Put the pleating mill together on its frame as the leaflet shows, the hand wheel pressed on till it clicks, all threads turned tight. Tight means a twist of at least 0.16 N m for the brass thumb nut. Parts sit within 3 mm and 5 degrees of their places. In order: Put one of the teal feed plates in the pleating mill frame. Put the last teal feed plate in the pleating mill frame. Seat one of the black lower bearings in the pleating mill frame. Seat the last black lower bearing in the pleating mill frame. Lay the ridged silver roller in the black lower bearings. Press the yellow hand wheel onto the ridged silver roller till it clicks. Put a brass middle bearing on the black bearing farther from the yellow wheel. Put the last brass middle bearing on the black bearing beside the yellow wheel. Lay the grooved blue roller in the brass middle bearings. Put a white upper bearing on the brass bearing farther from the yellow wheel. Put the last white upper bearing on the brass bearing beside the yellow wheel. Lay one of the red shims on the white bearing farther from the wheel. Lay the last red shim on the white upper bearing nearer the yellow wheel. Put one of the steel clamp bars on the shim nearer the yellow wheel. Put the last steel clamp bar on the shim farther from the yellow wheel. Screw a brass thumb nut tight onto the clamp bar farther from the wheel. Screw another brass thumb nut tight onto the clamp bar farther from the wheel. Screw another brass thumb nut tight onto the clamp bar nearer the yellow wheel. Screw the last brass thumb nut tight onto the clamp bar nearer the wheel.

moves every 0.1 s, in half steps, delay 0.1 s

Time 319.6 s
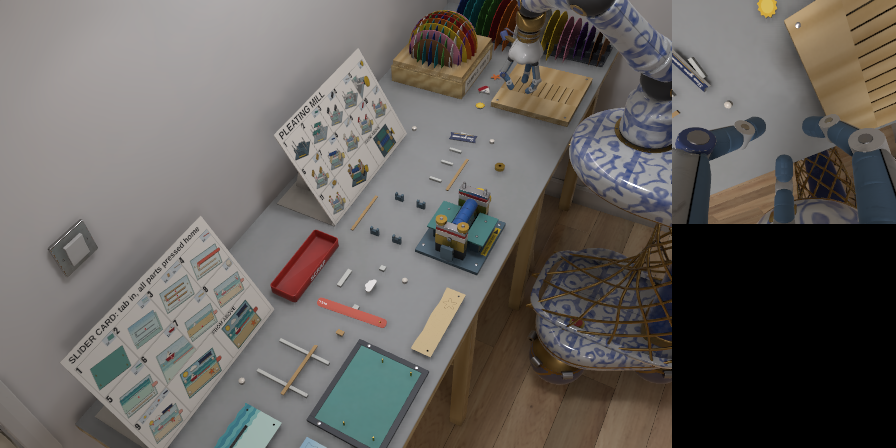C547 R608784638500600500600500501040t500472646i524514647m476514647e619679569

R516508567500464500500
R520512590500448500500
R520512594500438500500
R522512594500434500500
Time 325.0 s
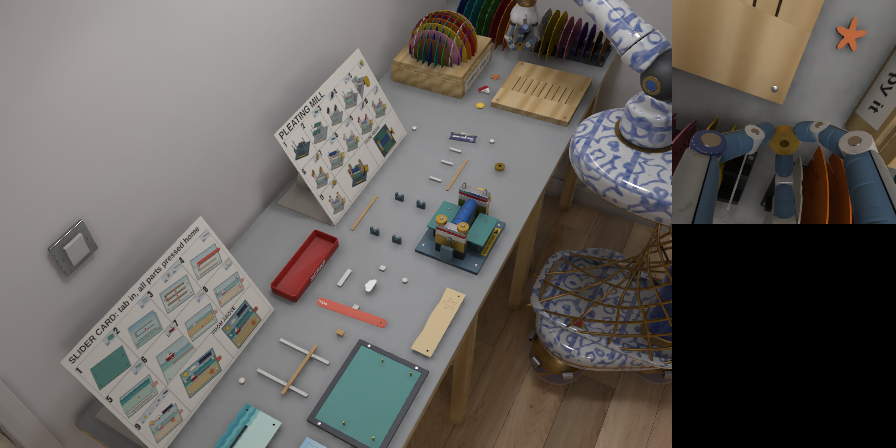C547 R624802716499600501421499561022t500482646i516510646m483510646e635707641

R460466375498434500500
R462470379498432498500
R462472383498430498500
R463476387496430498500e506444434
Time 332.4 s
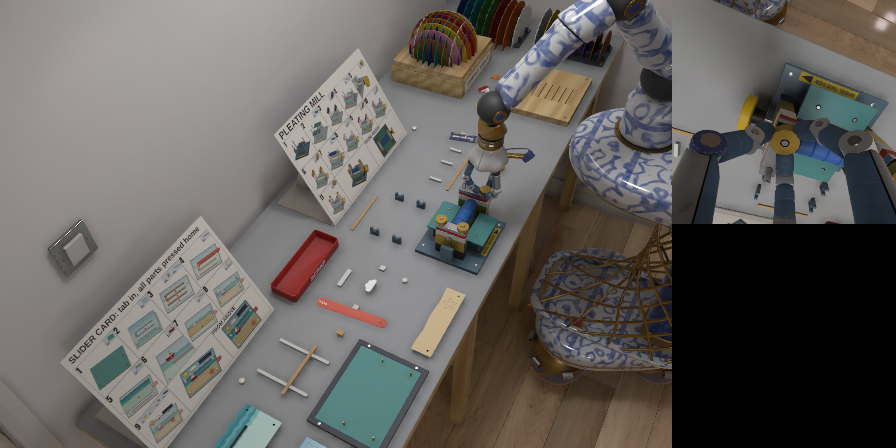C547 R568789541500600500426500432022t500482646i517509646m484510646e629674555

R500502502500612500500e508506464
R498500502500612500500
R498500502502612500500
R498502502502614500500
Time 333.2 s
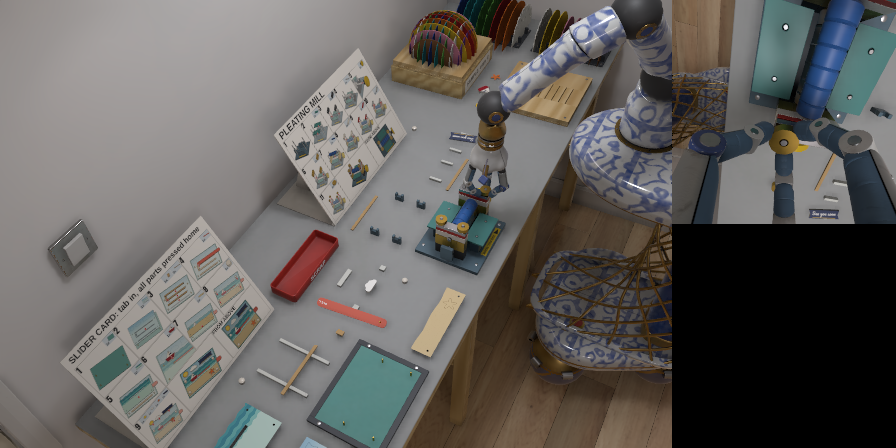C547 R568789541500600500440500580022t500481646i517509646m484509646e632677542

R498502504500614500500
R498502504502612500500
R498500504502612502500
R498500504502614502500
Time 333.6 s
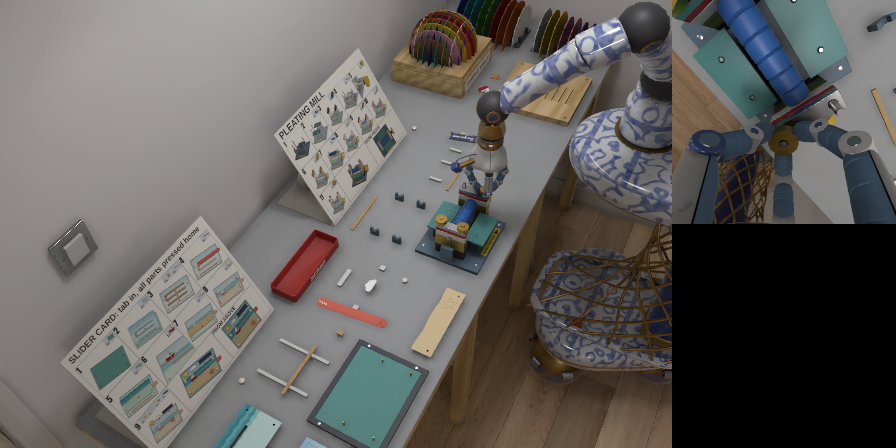C547 R568789541500600500510500600022t500481646i516509646m483509646e634680535

R498502504502614500500t501511495i489495495m512494494e509526460
R498502504500612500500
R498502504500612500500
R500500506502614500500
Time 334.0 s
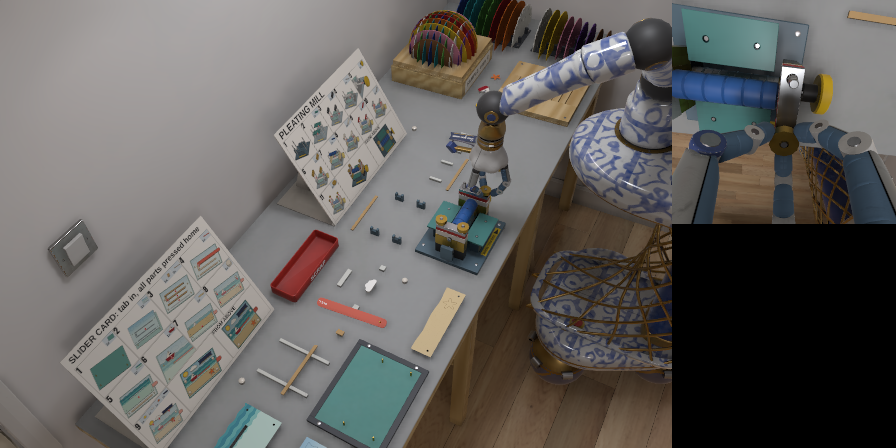C547 R568789541500600499586500550022t500482645i515510646m482510646e636685527

R500500506502610500500t500507497i493495497m510495496e509532460
R500502504502590500500t500502499i498498499m504498499
R500502506502570500500t500499500i501500500m500499500e505542460
R500502506500552500500t500498500m499500500e508580434
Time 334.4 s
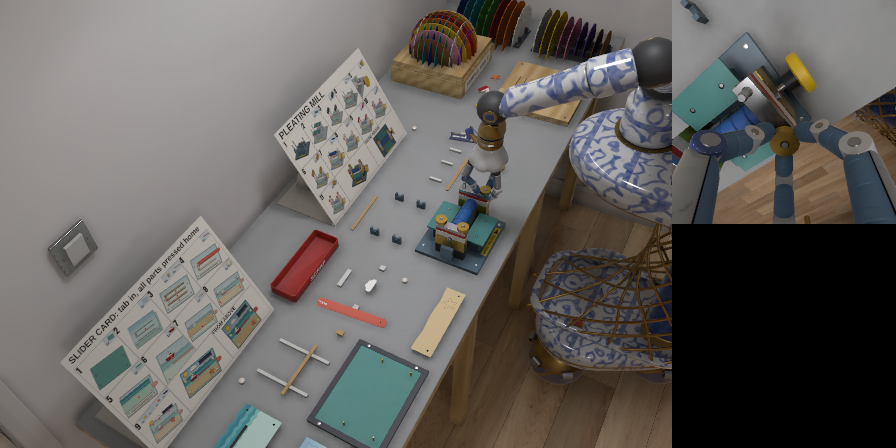C547 R568789541500600500598500480023t500482646i516510646m482511647e637691520

R500500504500528500500t500498500i501501500m499500499e508572444
Rt500497500i502501500m499500499
Rt500497500i503502500
R500502502m499501500
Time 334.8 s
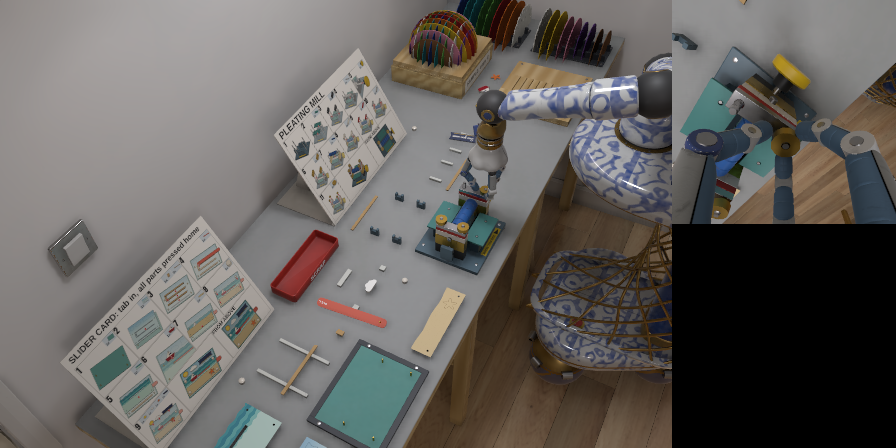C547 R568789541500600500593500462028t500479646i518511646m479512647e639702510

R500502500500484500500m499500500
R500500500500442500500
R502500502500404500500t500499501i501500500e499474518
R502500500500386500500t500498501i501500500m500501500
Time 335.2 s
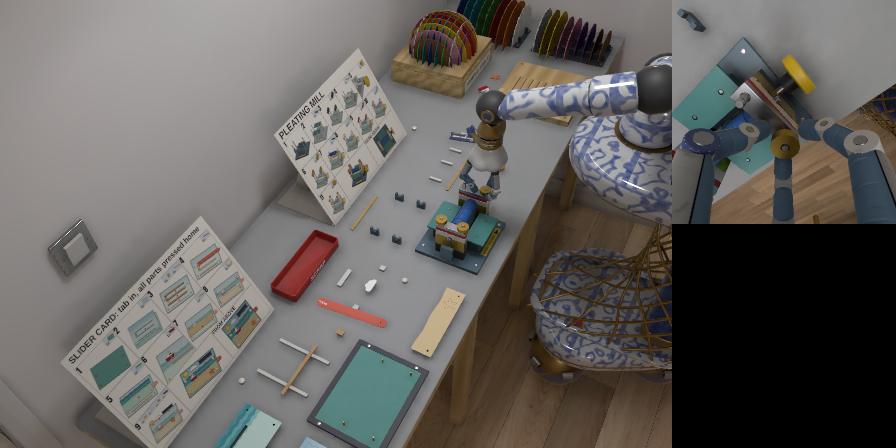C547 R567790541500600500599500490032t500477646i520513646m478512647e639700512

R500500500500384500500i501500500
R500498500500384500500i501500500e496468526
R500498500500384500500
R502498500500384500500t500499500i501500500
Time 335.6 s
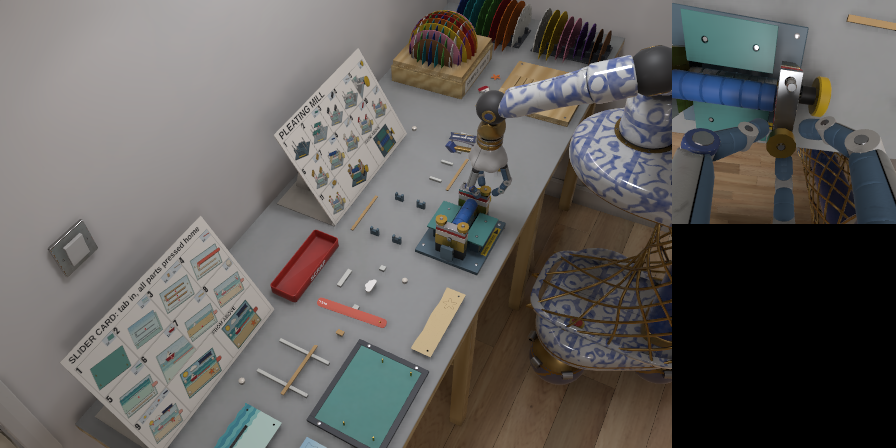C547 R567790541500600500572500569034t500475646i521512646m478513647e638694517

R500498500500384500500e494470532
R500500500500384500500
R500500498500382498500
R502498500500382498500e492476536
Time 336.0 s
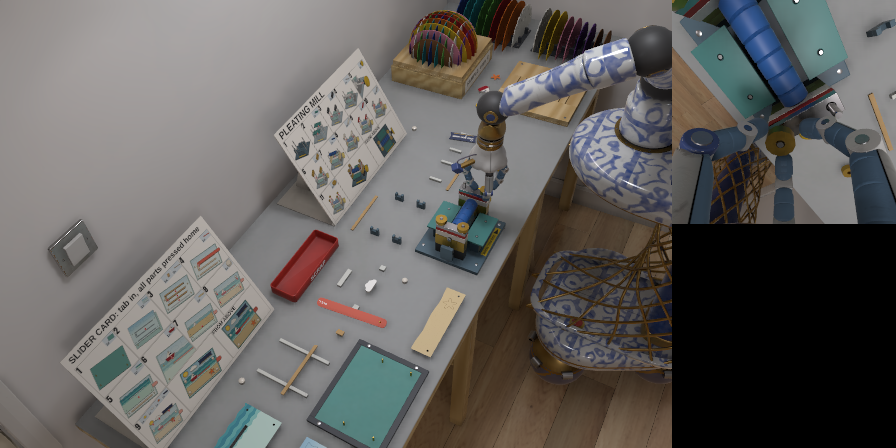C547 R568790541500600500494500600035t500475646i522512646m478513647e637687524

R500498500500384500500
R500500500498384500500
R500500500498384498500e490480535
R500498500500384498500
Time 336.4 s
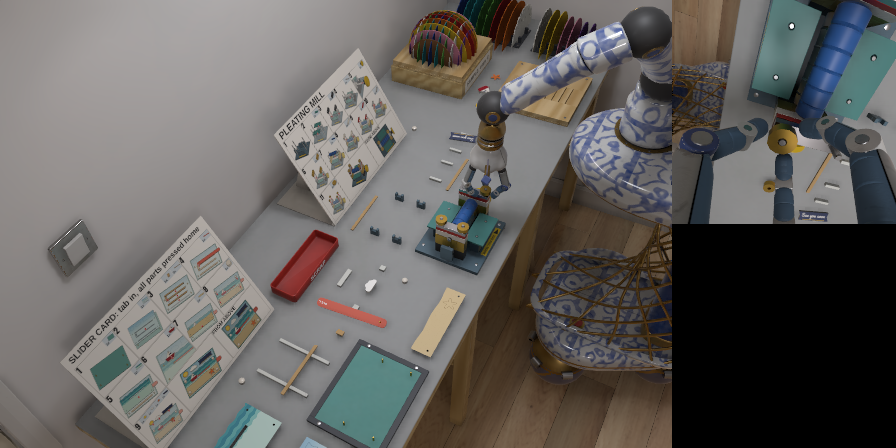C547 R568790541500600500427500568035t500475646i522512646m478513647e635682532

R500498498500384500500
R500500500498384500500e492486534
R500500500498384500500
R502500500500384500500
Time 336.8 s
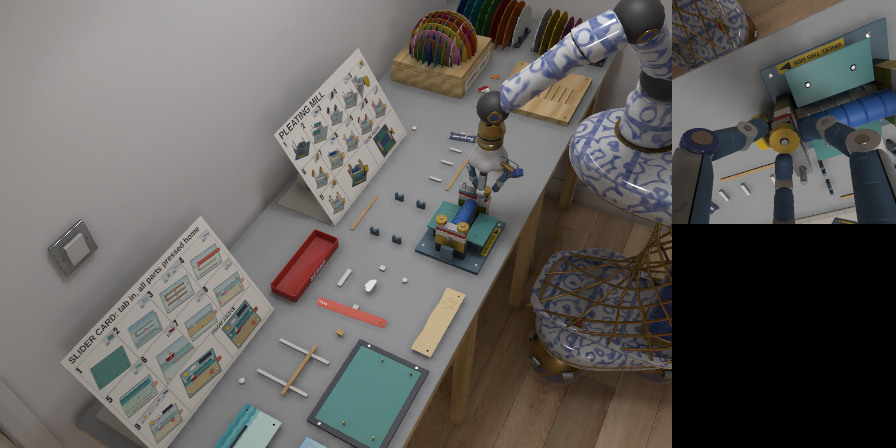C547 R567789541500600500401500488035t500475646i522512646m478513647e633678539

R502498500500384498500
R500498500500384498500
R500498500500384500500e492492528
R500500500500386500500
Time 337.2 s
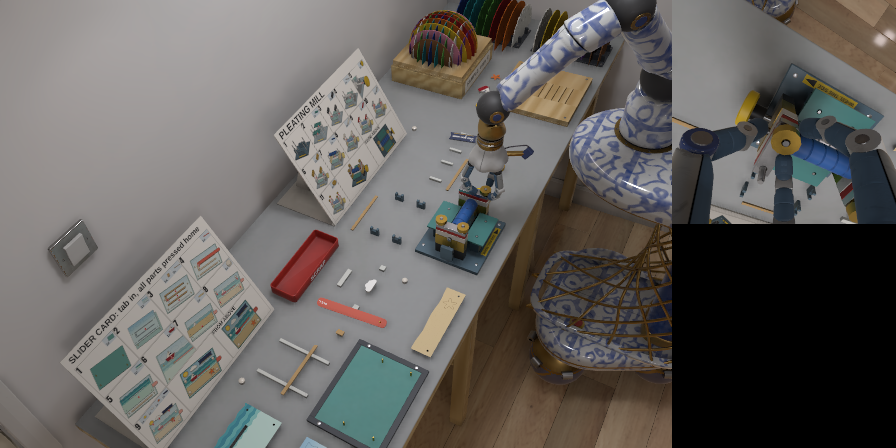C547 R567789541500600500454500411035t500475646i522512646m478513647e631676547

R500500500500386500500
R500500500498384498500
R502498500498384498500e492496526
R500498500500384500500
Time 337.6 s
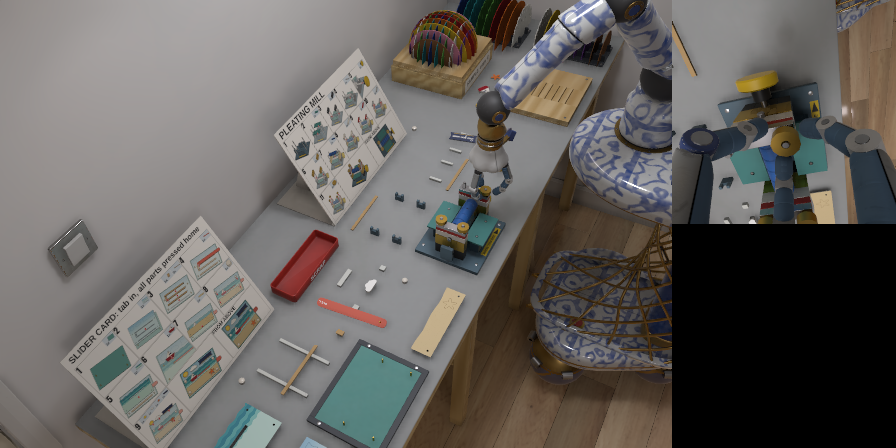C547 R568789541500600500537500407035t500475646i522512646m478513647e629674554

R500500498500384500500
R500500500498384500500
R500500500498388500500t500504500i497499500m504498500
R502500500500402500500t500505500i496498500e495500522
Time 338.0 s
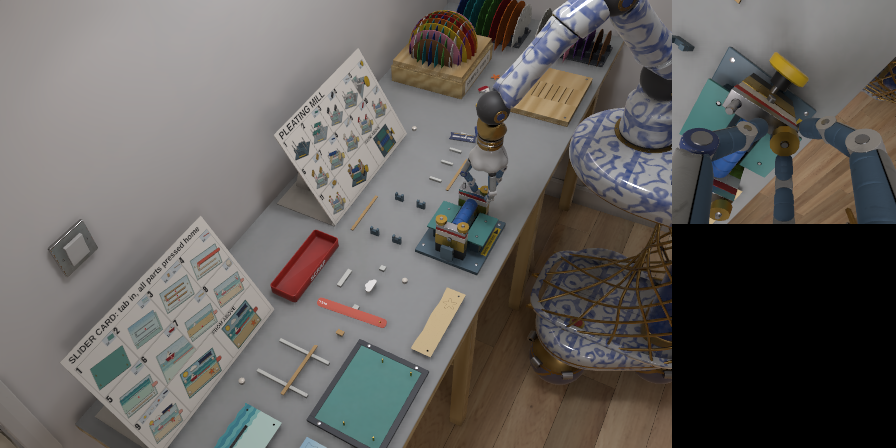C547 R567789541500600500595500468034t500475646i522512646m478513647e627674560

R502500500500424500500t500505500m505497500
R500500500500458500500t500504500i497498500m504498500
Rm503498499
Rt500505498i494496497m508496496
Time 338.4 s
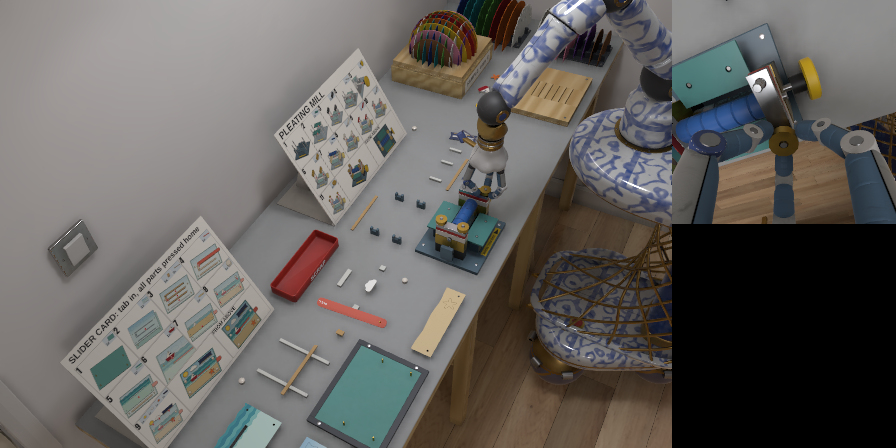C547 R568789541500600501599500513025t500480647i518511646m482510647e626674564

Ri493496497m508495496
R500498500500514500500t500506497i492495496m509495495
R500498500500556500500
R500498500500596500500i492496496
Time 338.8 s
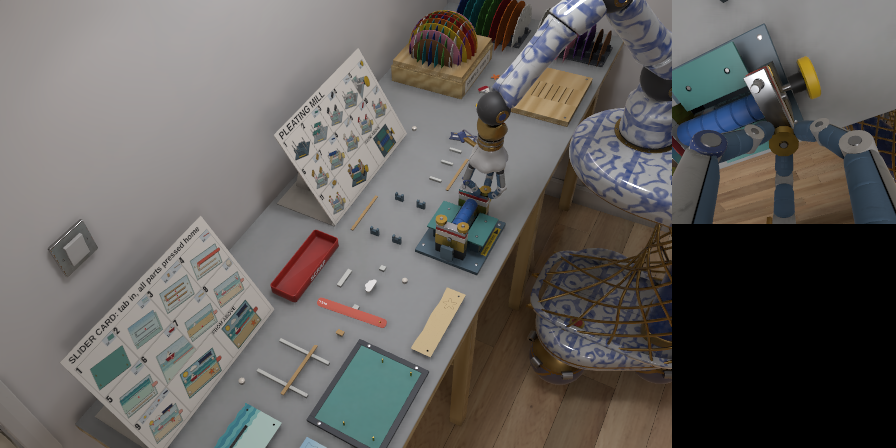C547 R568789541500600501600500504022t500481646i517509646m483510646e626674563

R500498502500614500500t500507497i490496496m509493495
R500498502500616500500i489496495m511492495
R500498500500616500500t500509496i488495494m512491494
R500498500502616500500i487494494
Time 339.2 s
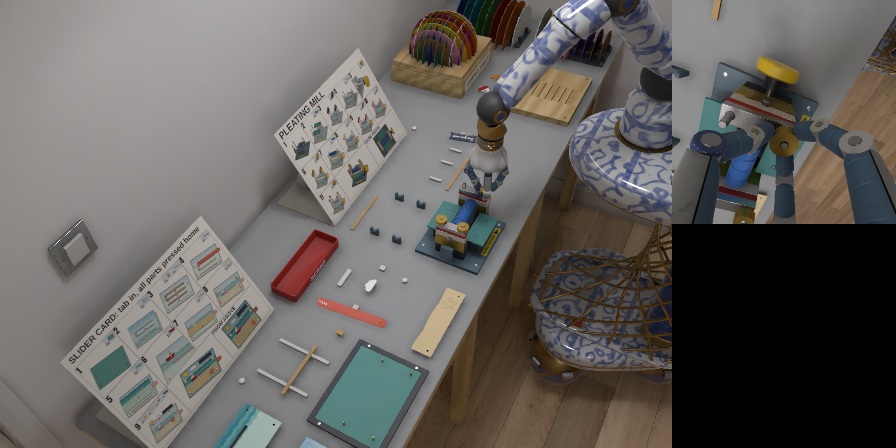C547 R568790541500600500571500429022t500482646i517509646m484510646e627674559

R500498502502616500500m512491493e512502465
R500498502502616500500
R500498502500616502500i487495494
R498498502500616502500
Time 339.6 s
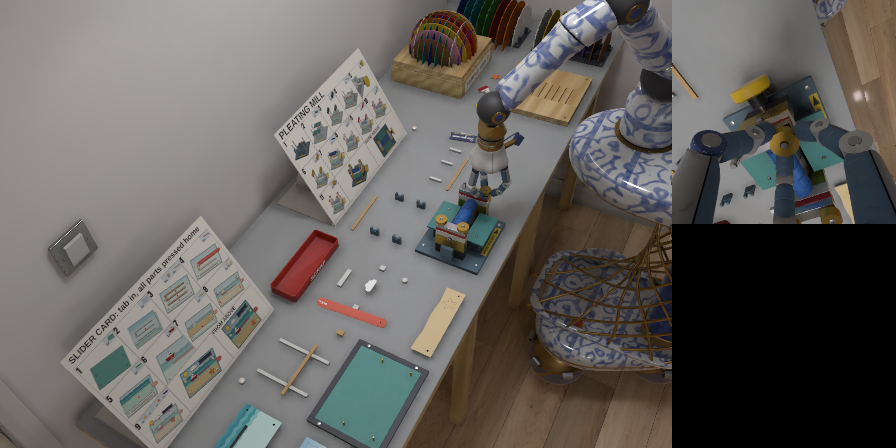C547 R568790541500600500492500400022t500482646i517509646m484510646e629675552

R498498502500614500500e510508467
R498498502502614500500
R498498504502616500500
R498498504500616500500
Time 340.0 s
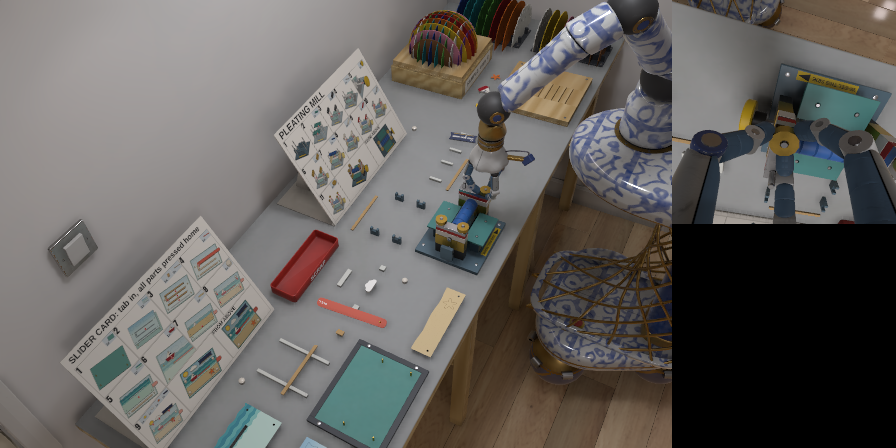C547 R568790541500600500420500440022t500482646i517509646m484510646e631676545

R498498504500616502500e510510465
R500500504502616500500
R500498504502616500500i486496493m510491494
R500498506502616500500
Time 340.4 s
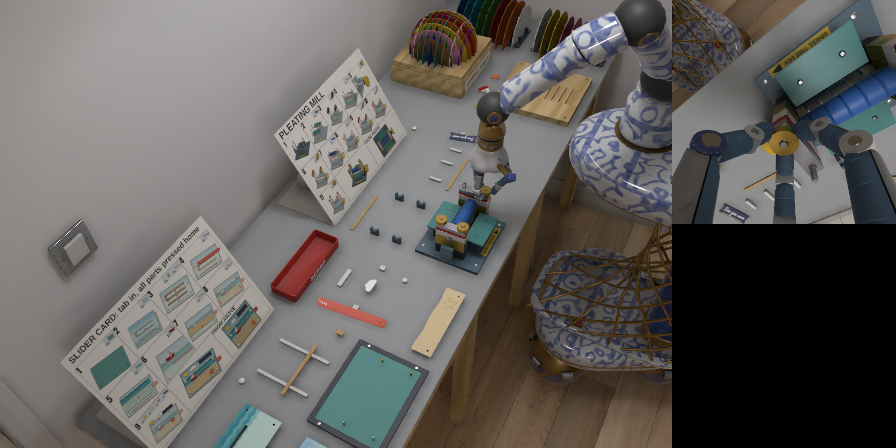C547 R568790541500600500403500522022t500481646i517509646m485510646e633679538

R500498506502616502500e511518463
R500500504502616502500
R500498504500616500500
R500498504500614500500e511526463
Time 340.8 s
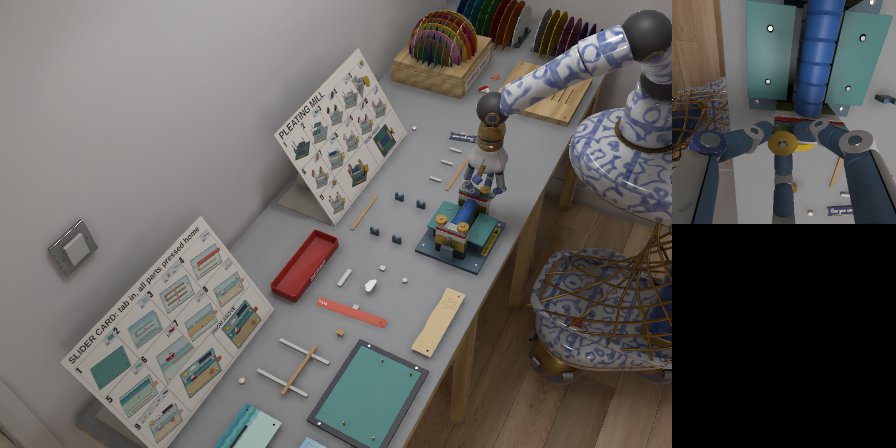C547 R568790541500600500454500589022t500481646i516509645m484509646e635682531

R500498504502614500500i488497495m511493494
R502498504502616500500
R500500504502616502500t500511495i491495496
R500498504502616502500e508532464
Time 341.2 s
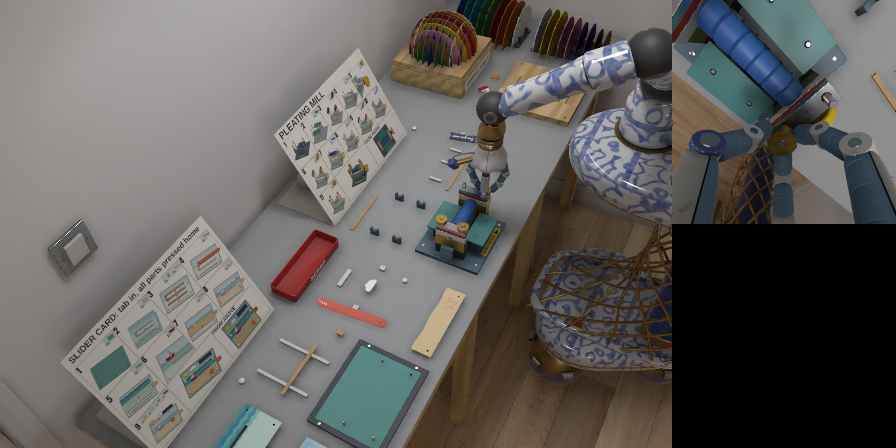C547 R568790541500600500537500593021t500480646i514511645m483508646e637688523

R500498504500616500500i493493496
R498500504500616500500
R498498504500616500500e504536468
R498498504502612500500t500507497i495495497m508494496
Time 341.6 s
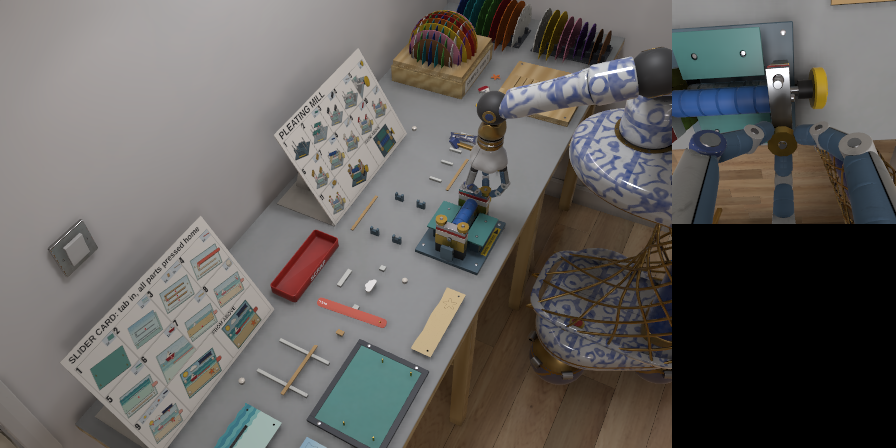C547 R568790541500600500594500533021t500481646i514511645m483510646e638694517

R498500504502598500500t500501499i499499499m502498499
R498500504500576500500t500498500i501500500m499499500
R498500504500542500500t500497501i501500500
Rt500497500i501500499m498498499
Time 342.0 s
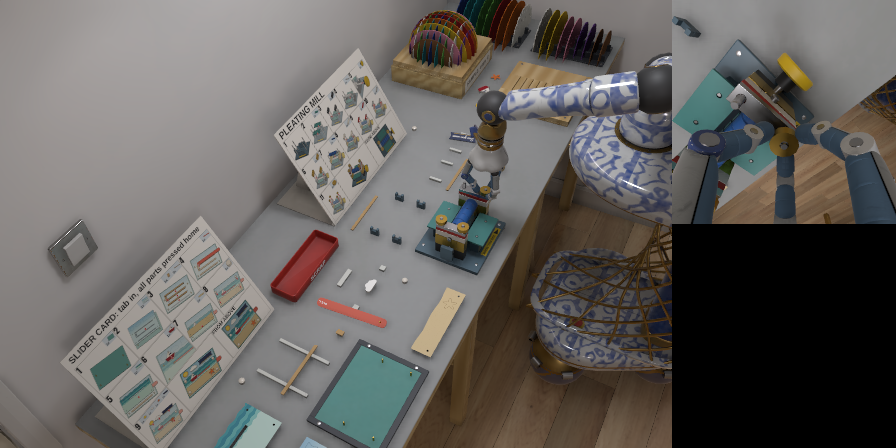C547 R568790541500600500595500470025t500480646i515512645m481513647e639700512

R500500502500502500500t500497500i502501500m498498499
Rt500497500i502501500m498498499
R500500502500484500500
R502500502500442500500m500499499e497488510
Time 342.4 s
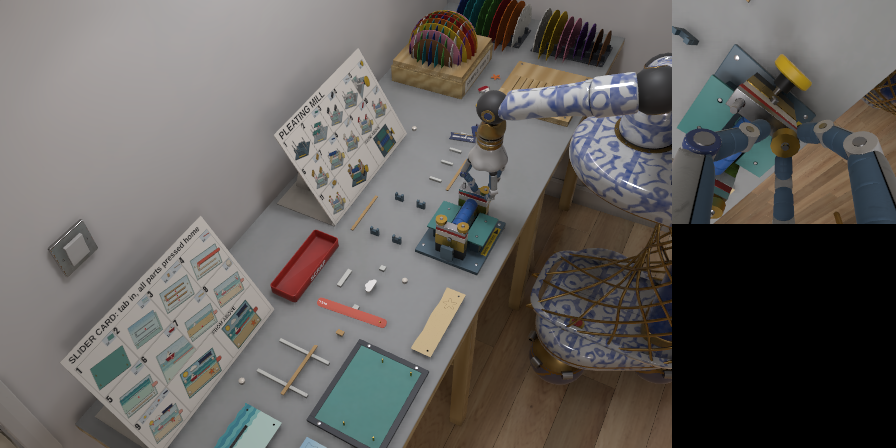C547 R568790541500600500595500468031t500477646i517513645m478512647e639701511

R502500500500402498500
R502500500500386498500
R500500500500384500500e496468526
R500498500500384500500t500499500i501500500m500501500
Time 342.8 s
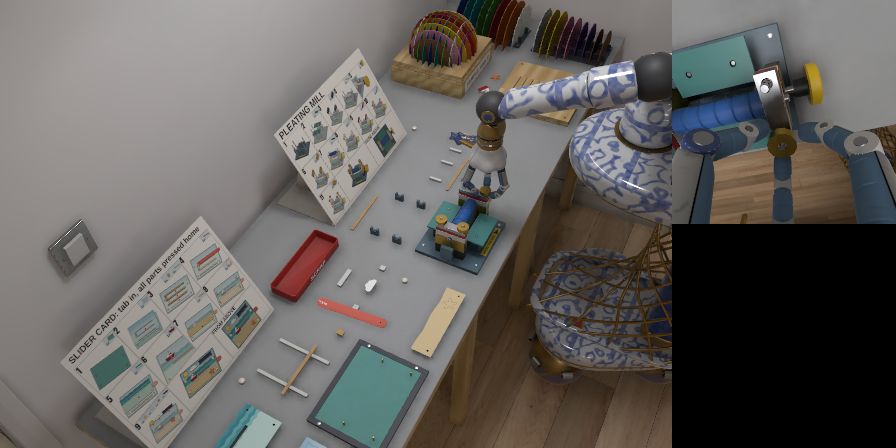C547 R568790541500600500593500537031t500476646i518513645m478511646e638696515

R502498500500384500500
R500500500500384500500i503499501m500501501e494470532
R500500500500384500500
R500498500500384500500i503500501
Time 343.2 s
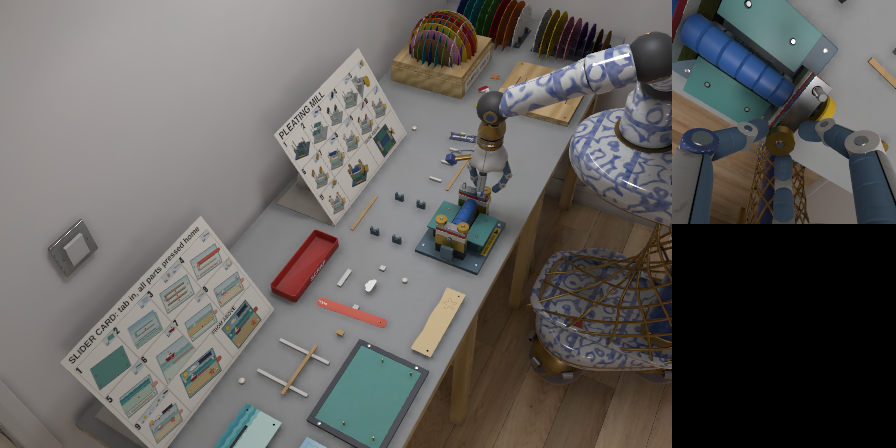C547 R568790541500600501532500595033t500475646i520513646m478512646e637689522

R502498500498384498500e492474536
R502500500500384498500
R500500500500384500500
R500498500498384500500e490478535
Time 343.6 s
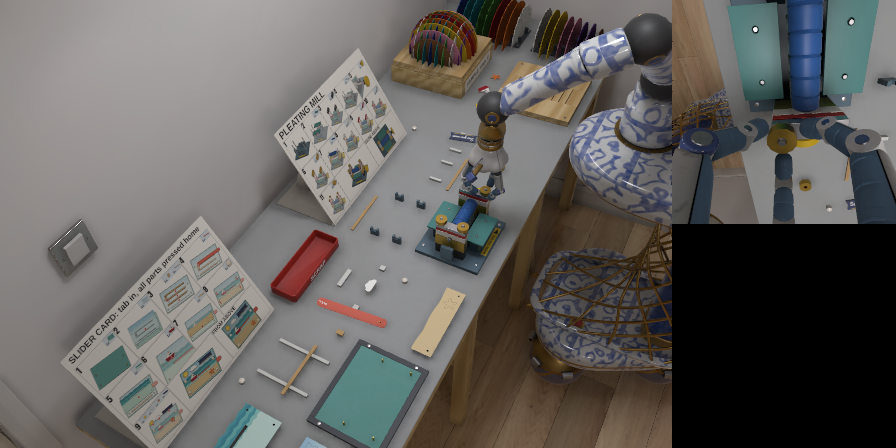C547 R568790541500600501449499586034t500475646i522513646m478512647e635683529

R500498502498384498500
R500500500500384498500
R500498500500384500500
R500498500500384500500e494488534
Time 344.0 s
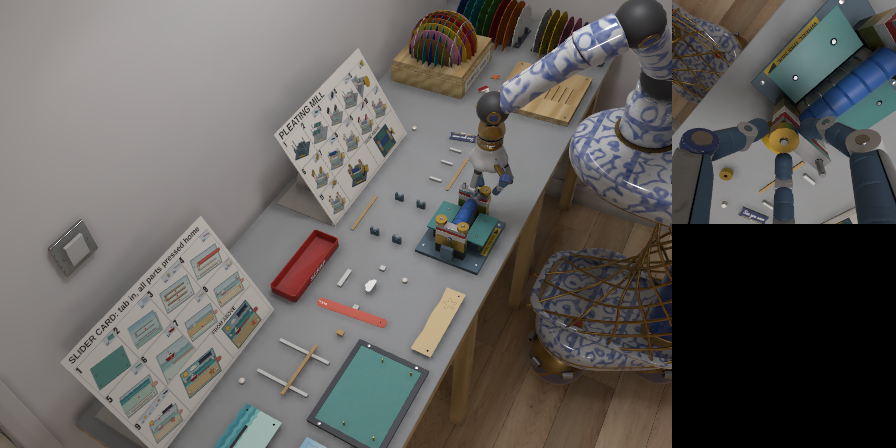C547 R568790541500600500401500516034t500475646i522513646m478512647e633679537

R500500500500384500500
R500500500498384498500
R500498500498384498500e490490529
R500498500500384500500
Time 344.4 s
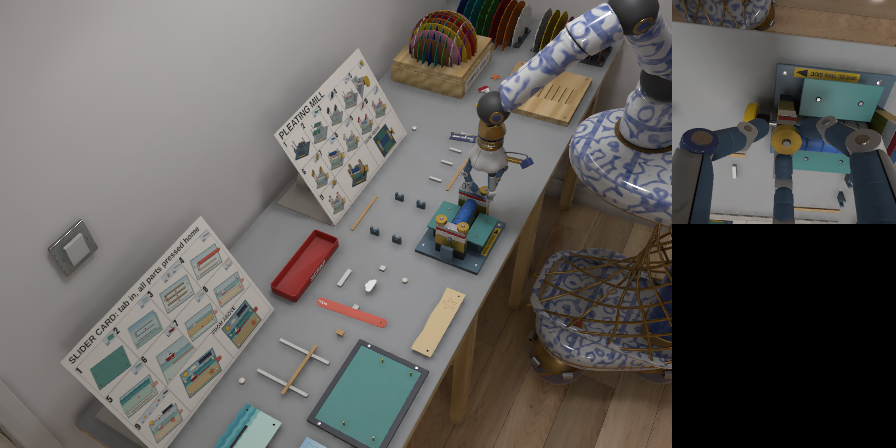C547 R568790541500600500424500435034t500475646i522513646m478512647e631676545

R502500498500384500500
R500500500500384498500
R500498502500384500500
R500498500498384500500e492496528
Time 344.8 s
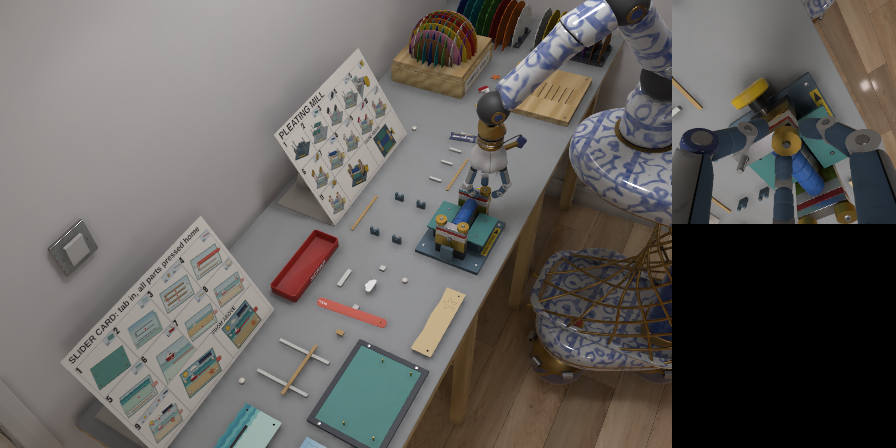C547 R568790541500600501500501400034t500475646i522513646m478512647e629675551

R502500500498384500500
R500500500500384500500
R500500500500384500500
R500498500500384500500
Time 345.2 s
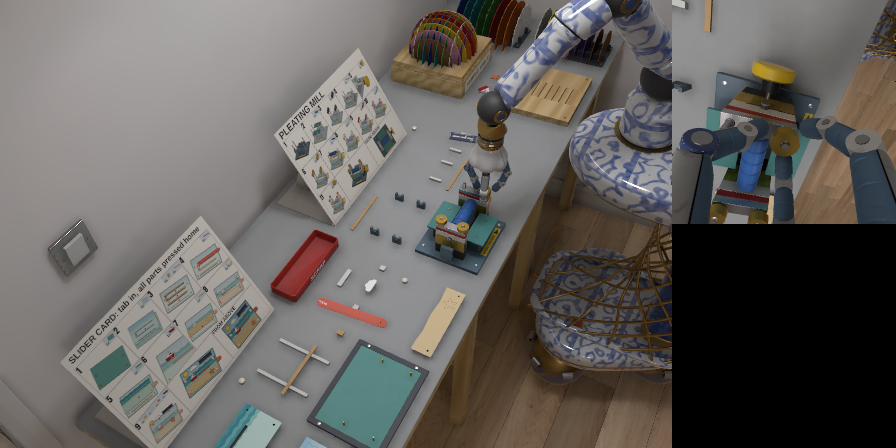C547 R568789541500600500576500435034t500475646i522513646m478512647e628674558

R500500500500388500500t500503500i497498500m504498499e492500524
R502500500500402500500t500504500i496497500m505498499
R502500500500424498500t500504500m505498500e490502529
R500498500500458500500t500504500i496498500m504498500
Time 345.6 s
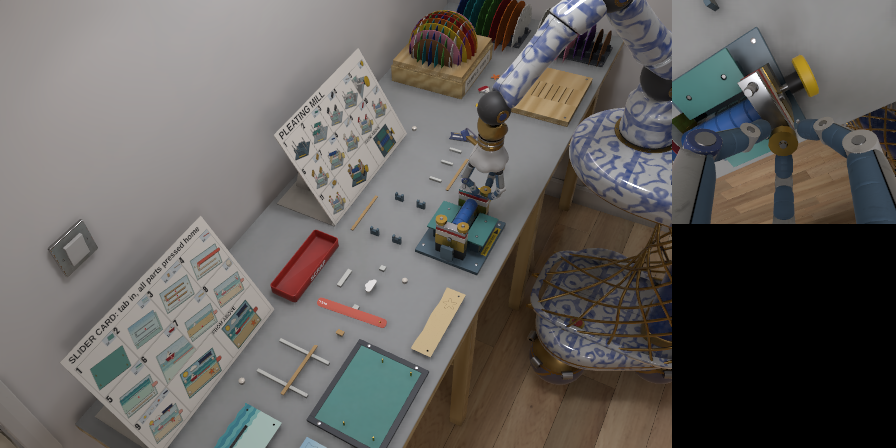C547 R568790541500600501600500507028t500478646i519511646m481511646e626674563

Rt500499500i496498500m499500500
Rt500503499i495497498m507497497
Rt500509496i489494494m514493493
R500500502500516500500t500508497i491495495m511494495
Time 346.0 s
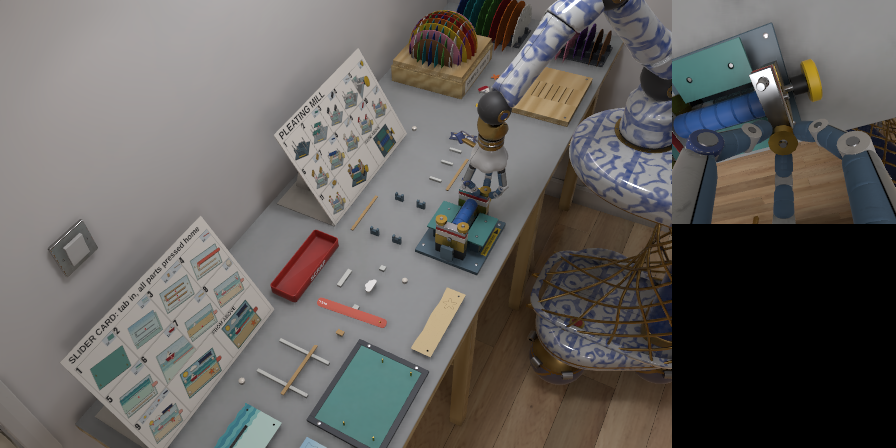C547 R568789541499600501598500519024t500479646i516509646m482510646e625674566

R500500502500558500500t500509496i490494494m513493494
R500500502500598500500i489494494
R500500500500616500500t500509496i487495494m514490493
R500498500500618500500t500510496i485495493m515488491
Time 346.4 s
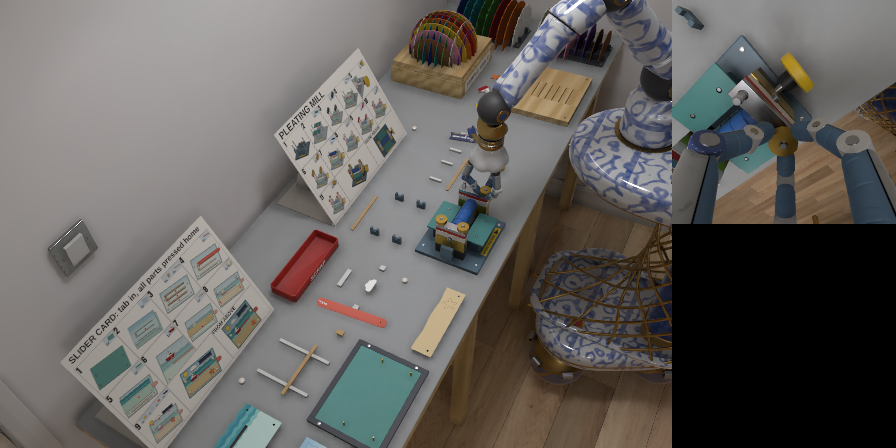C547 R568790541500600500595500469021t500481645i516507645m484512646e626674564

R500498502500618500500t500511495i483495491m516486490e510500467
R500500502500618500500
R498500502502618500500i482495491
R498498502502618500500t500511495m516486489
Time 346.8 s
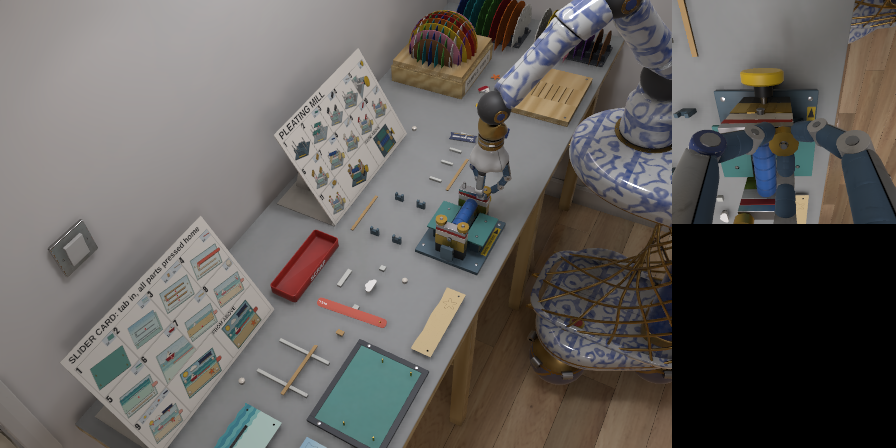C547 R568790541500600500547500412021t500482645i515507645m484512646e628674557

R498498502502618500500m516485489
R498500504500618500500e510506467
R498500504500618500500
R498498504502618500500
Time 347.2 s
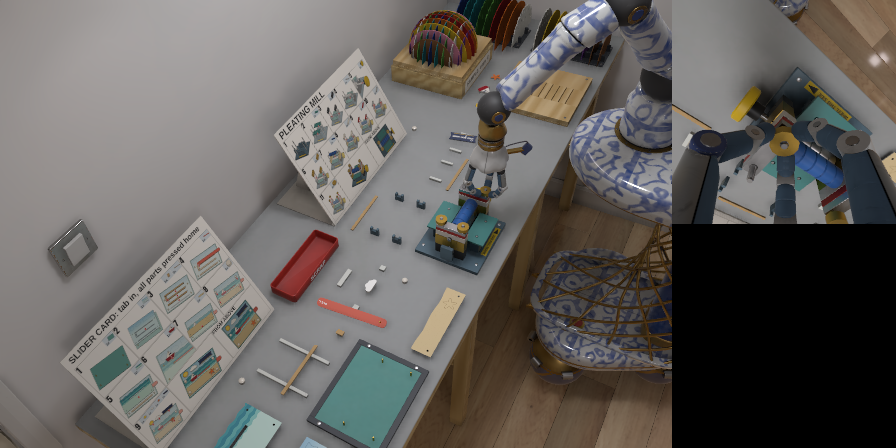C547 R568790541500600500452500412021t500482645i516508645m484511646e630675551

R498498506502618500500i481496491
R498500506502618502500
R498500506502618502500e510510465
R497498508500618500500
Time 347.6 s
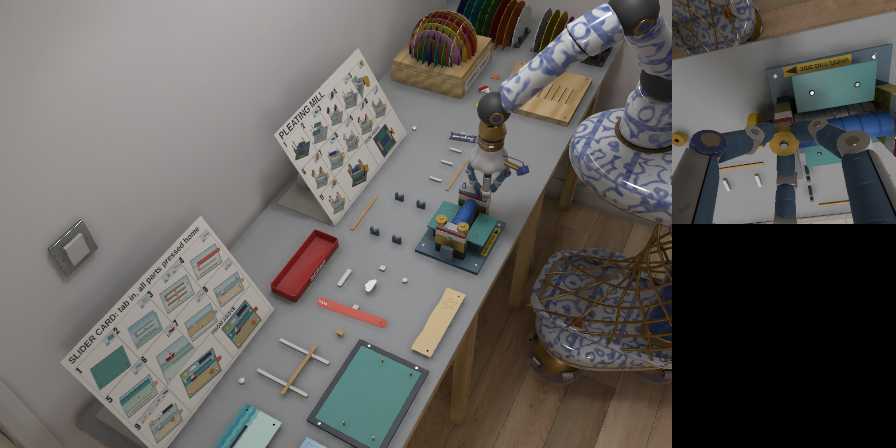C547 R568790540500600500402500481021t500482645i516508646m484511646e632676544

R497500508500618500500
R499500508502618500500i480497490m515485490e511516461
R499498508502618500500e513520457
R501500508502618500500
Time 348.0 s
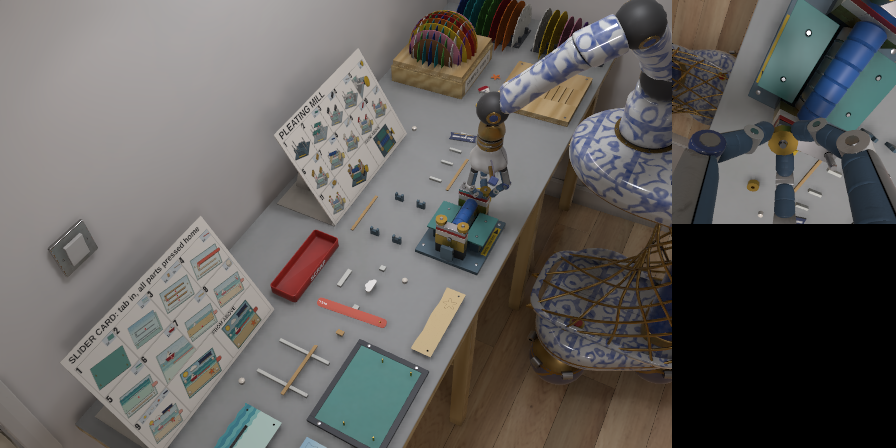C547 R568790540500600500416500554021t500481646i516507645m484510646e633679537

R501500508502618500500i481499491
R501500508502618500500
R504498506502618500500e511524461
R504498506502618500500
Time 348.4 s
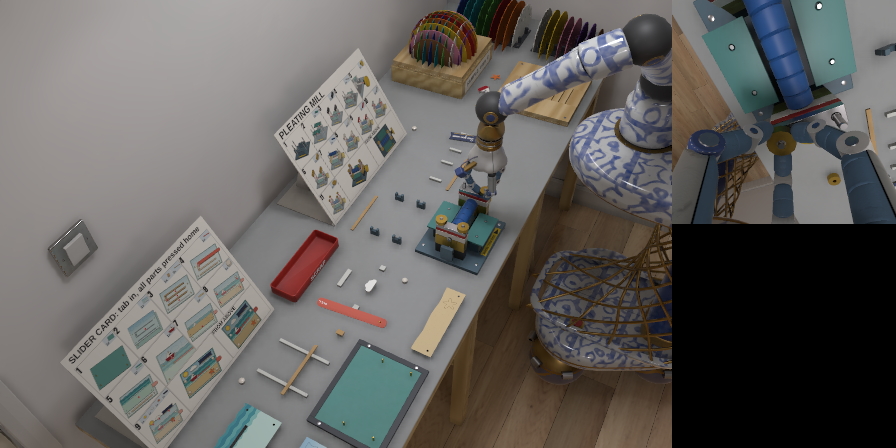C547 R567790541500600500499500600021t500480646i514508645m483508646e635684529

R504500504502618500500t500514493i484498492m517488489
R502500504502616500500
R502500504502612500500e508532464
R502498504502602500500
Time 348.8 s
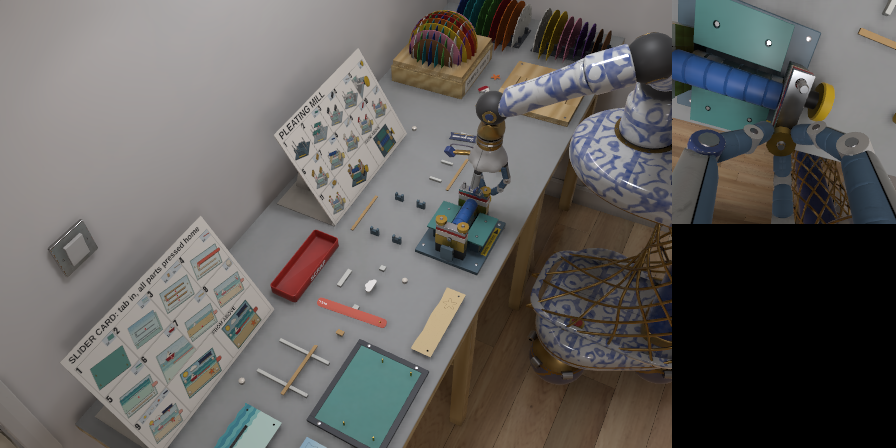C547 R568790541500600500575500566021t500481645i513508645m482509646e637689522

R502498502500586500500t500511495i487500494m515487490
R500498502500572500500t500512494i484500493m516484489
R500500502500566500500i483502493m515481489e503522480
R500500502502558500500i485497493m513480489
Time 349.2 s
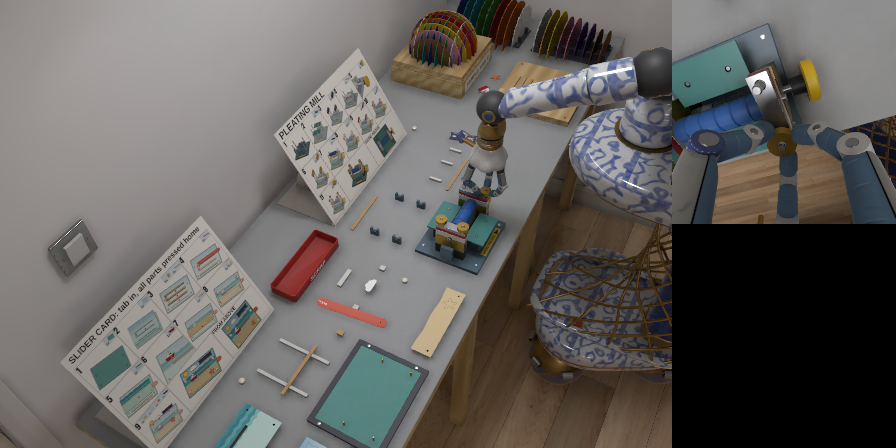C547 R568790541500600500599500511021t500481645i512510644m486514646e638694517

R498498500502542500500i489496494m512478489
R496498500500528502500
R496498500500522502500i489498495m510475489
R496498500500522500500
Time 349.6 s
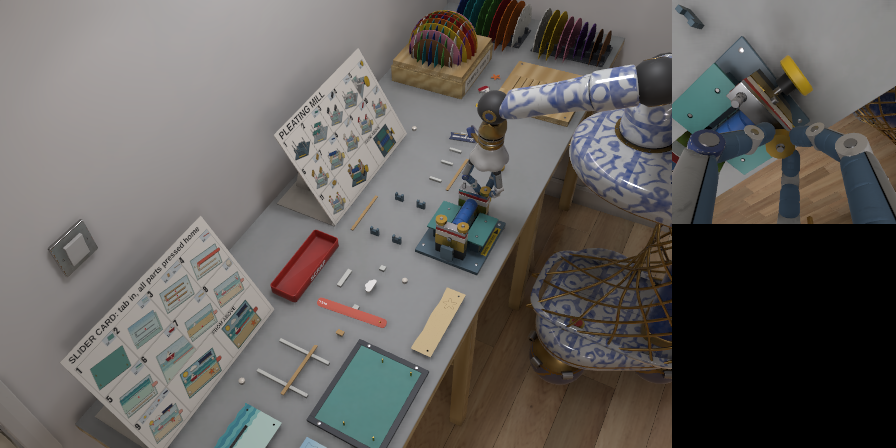C547 R568790542500600500598500482019t500482645i511508644m487516646e639697514

R494498498500522500500
R498500500500496500500t500512495i489500496m509474489
hold
R498500500
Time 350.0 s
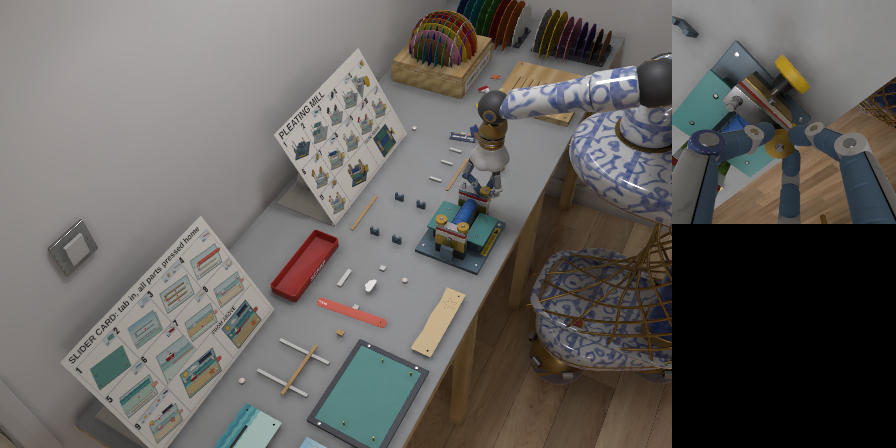C547 R569790542500600500597500477018t500482645i511507644m487515645e639698513

Rt500513494i490501496
hold
R498500500500502500500
R498500500500514500500
R496500500500522500500
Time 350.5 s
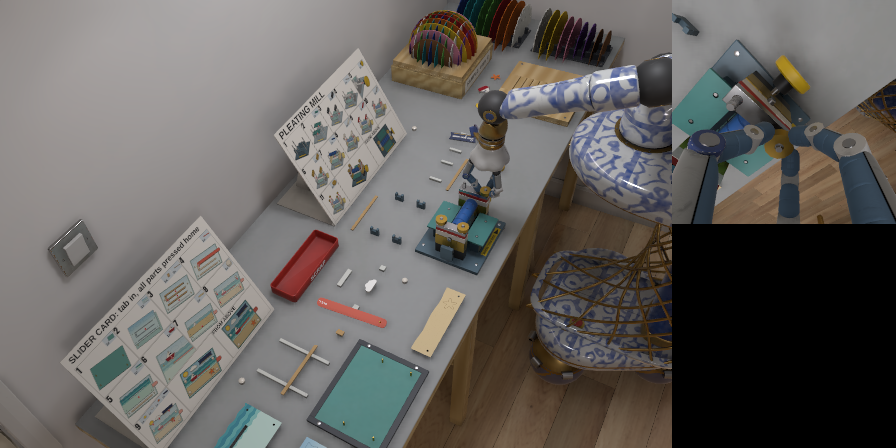C547 R569790542500600500597500476018t500481645i510507644m487515645e639697513

R496500500500516500500
hold
hold
R500500500i490502496
hold
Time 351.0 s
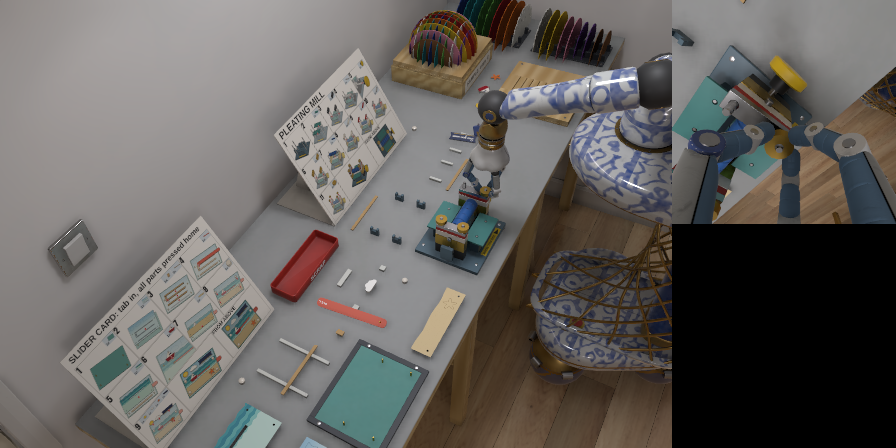C547 R569790542500600500594500467018t500482645i511507644m488516645e639698513

R498500500
Ri494498497
R500500500i498495498
hold
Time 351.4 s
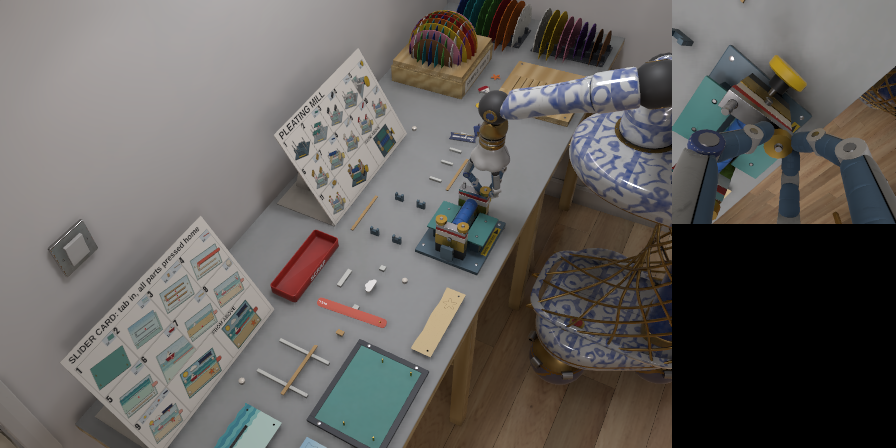C547 R569790542500600500594500467019t500481646i506512643m488515645e639698513

hold
Ri498495499
R498500502t500514494i499495499m509480491
R496500502500492500500t500506498i499498500m505493497
R494500502500480500500t500499500i500500499m499500500
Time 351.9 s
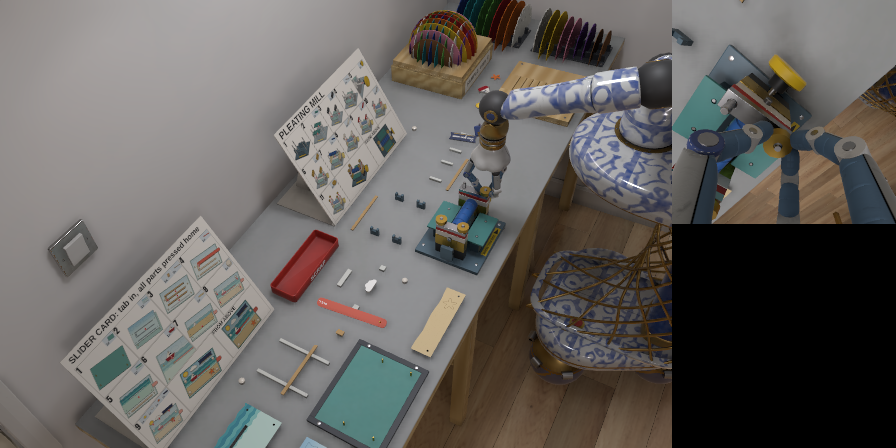C547 R569790541500600500594500467018t500480646i507511644m488514645e639698513

R494500502500474500500i501500500m499500500
R496500500500472500500t500498500i502500500m498499500
R498500500500476500500t500497500i502500500m498499500
R498500500500482500500t500496500i503500499m497500499
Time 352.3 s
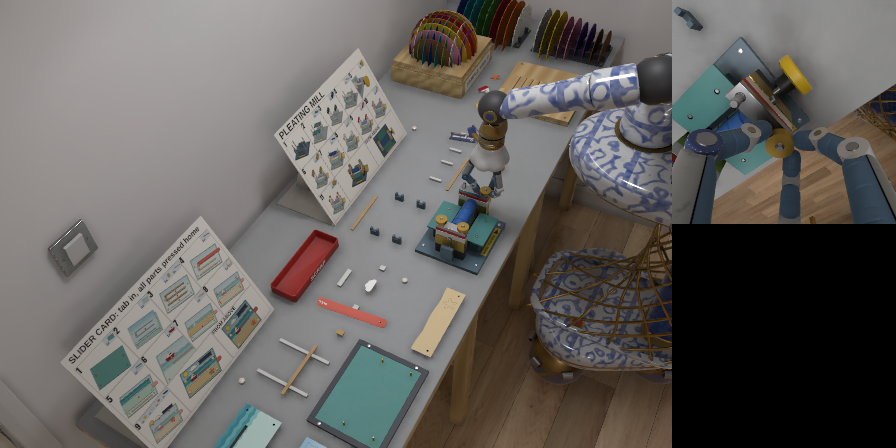C547 R568790542500600501599500484024t500478646i509514644m486517646e639697514

R500500500500488500500t500498500i503500499m497500499
Ri503500499m497500499
Ri501500500
Ri506501502m497499501
